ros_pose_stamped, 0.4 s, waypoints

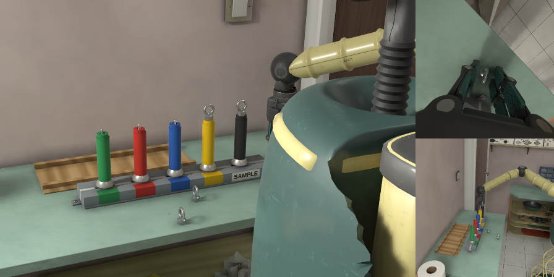R 823 -305 34, 0 0 -100, -90 -43 0, 32. Base. Camera -543 507 709, 85 -37 -38, -39 -92 2
pose: {position: {x: 0.8233, y: -0.3046, z: 0.0341}, orientation: {x: -0.845, y: 0.535, z: 0.002, w: 0.001}}
gripper: {position: 0.0321}
base: {forward: 0.0000, left: 0.0000, turn_left: 0.000}

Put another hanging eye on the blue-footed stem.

pose: {position: {x: 0.8225, y: -0.3048, z: 0.0349}, orientation: {x: -0.846, y: 0.533, z: 0.001, w: -0.001}}
gripper: {position: 0.0000}
